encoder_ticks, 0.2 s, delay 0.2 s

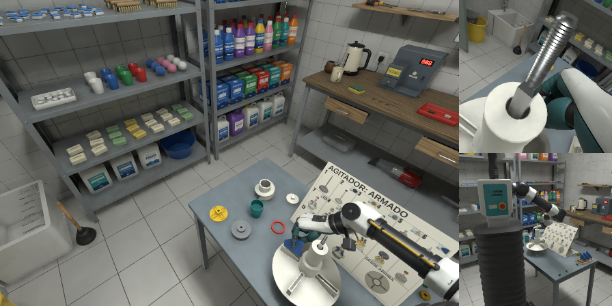R joints -19 55 101 96 -51 -44, 313 -331 152, -8 29 -95, 79 60 12, 0, tips 14 55 120, 29 55 127, 5 39 118, -10 42 59, -21 41 53. Torso joints 455. Base. Head -18 42. Camera 54 -7 847, 71 -24 -66, -31 -95 1
1830,2672,3195,3140,1473,1547,0,14,55,120,29,55,127,5,39,118,-10,42,59,-21,41,53,455,0,0,2048,1844,2527

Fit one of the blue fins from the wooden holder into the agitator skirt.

1833,2666,3191,3128,1470,1548,0,19,72,110,19,36,119,5,38,118,-10,42,58,-21,41,53,455,0,0,2048,1844,2526
